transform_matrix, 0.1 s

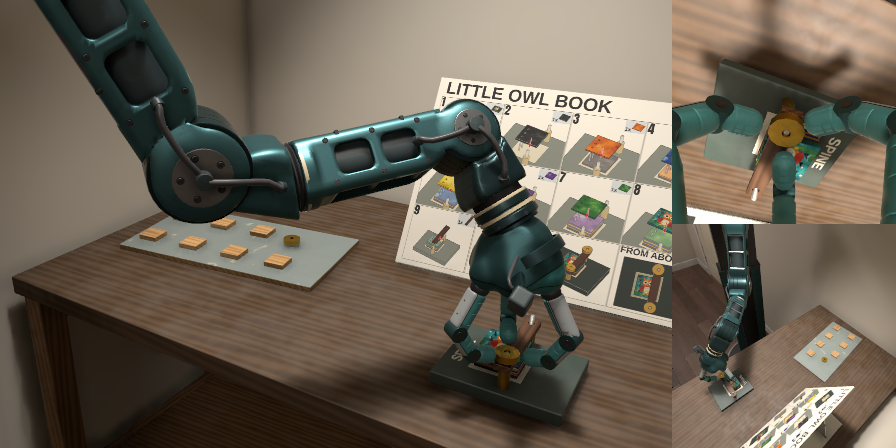R 471 -241 908, 5 -2 -100, -11 99 -3, 34, tips 0 -26 136, 22 13 137, -22 13 136. Base. Camera -104 -585 1330, 63 68 -39, 74 -67 2
matrix: -0.992 -0.115 0.048 0.471 -0.116 0.993 -0.020 -0.241 -0.045 -0.025 -0.999 0.908; gripper: 0.034; thumb: 0.000 -0.026 0.136; index: 0.022 0.013 0.137; middle: -0.022 0.013 0.136
base: 0.000 0.000 0.000

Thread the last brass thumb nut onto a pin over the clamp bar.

matrix: -0.991 -0.124 0.048 0.473 -0.125 0.992 -0.019 -0.235 -0.045 -0.025 -0.999 0.923; gripper: 0.037; thumb: 0.000 -0.027 0.136; index: 0.023 0.014 0.137; middle: -0.022 0.014 0.136
